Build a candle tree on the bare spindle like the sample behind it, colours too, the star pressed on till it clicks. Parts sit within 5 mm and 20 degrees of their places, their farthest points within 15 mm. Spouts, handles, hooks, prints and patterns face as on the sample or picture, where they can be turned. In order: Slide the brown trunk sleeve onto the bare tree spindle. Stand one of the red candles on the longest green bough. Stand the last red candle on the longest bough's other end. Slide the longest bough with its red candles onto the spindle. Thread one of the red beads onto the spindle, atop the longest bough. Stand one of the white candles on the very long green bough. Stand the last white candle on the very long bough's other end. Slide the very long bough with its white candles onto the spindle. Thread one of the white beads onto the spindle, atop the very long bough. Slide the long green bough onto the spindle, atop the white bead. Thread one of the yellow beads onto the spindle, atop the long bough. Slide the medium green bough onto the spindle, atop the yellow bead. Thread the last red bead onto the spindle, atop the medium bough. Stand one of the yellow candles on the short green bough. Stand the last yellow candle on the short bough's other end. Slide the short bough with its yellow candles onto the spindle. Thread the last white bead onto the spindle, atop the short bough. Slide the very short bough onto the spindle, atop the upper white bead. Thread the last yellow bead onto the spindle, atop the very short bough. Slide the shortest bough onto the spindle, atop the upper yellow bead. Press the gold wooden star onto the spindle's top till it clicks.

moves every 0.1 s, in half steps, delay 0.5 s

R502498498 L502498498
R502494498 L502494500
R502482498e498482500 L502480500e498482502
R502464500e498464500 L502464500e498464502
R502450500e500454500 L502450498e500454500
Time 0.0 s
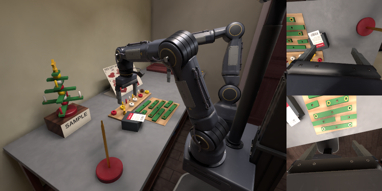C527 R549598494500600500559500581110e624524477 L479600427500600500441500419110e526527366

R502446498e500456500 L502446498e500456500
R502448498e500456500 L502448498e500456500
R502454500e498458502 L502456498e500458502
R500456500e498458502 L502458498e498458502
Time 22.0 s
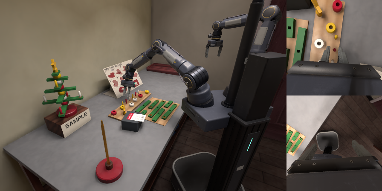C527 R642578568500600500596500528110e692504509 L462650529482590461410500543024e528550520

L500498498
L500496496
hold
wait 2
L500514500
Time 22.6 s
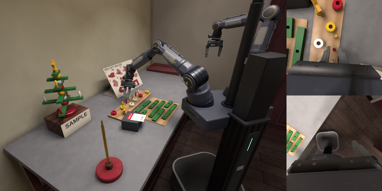C527 R642578568500600500596500528110e692504509 L462650529482591462410500543024e528550520

L500528502
L500536502
L500536502
L500532500
L502526500
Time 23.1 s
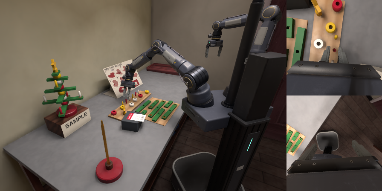C527 R642578568500600500596500528110e692504509 L462650529482591462410500543024e527551520

L502514498
L502504498
hold
L502498500500500500475
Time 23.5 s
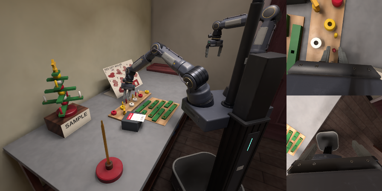C527 R642578568500600500596500528110e692504509 L462658529482591462410500543024e526556521

hold
hold
hold
hold
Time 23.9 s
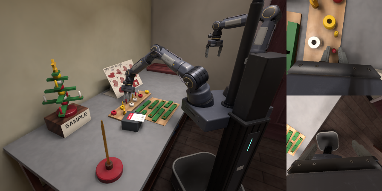C527 R642578568500600500596500528110e692504509 L462661529482591462410500543024e525558522

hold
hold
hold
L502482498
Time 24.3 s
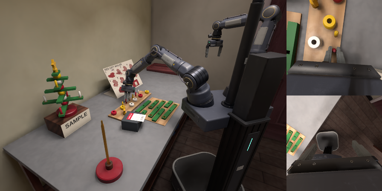C527 R642578568500600500596500528110e692504509 L462661530482591462410500543010e525558522

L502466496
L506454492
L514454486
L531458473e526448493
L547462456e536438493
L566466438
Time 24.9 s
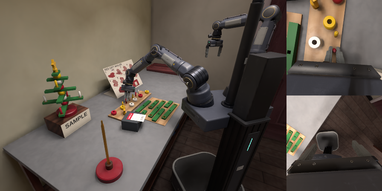C527 R642578568500600500596500528110e692504509 L462658529482591462410500543011e526555521

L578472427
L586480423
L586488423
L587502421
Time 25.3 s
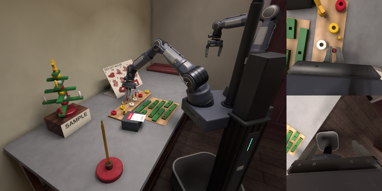C527 R642578568500600500596500528110e692503509 L467649524482591462410500543010e531544519

L586514423
L580526425
L574532434
L556530448
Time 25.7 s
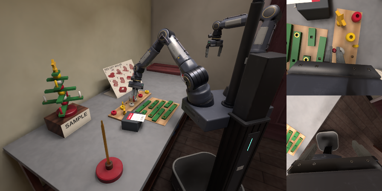C527 R642578568500600500596500528110e692503509 L484645509481591462410500543010e540530514

L539522465
L519510481
hold
hold
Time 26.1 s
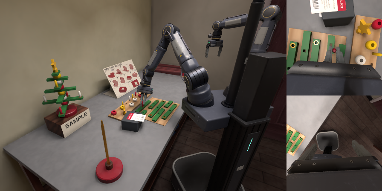C527 R642578568500600500596500528110e692503509 L500650493482591462410500543010e545526514

hold
hold
hold
L500500500
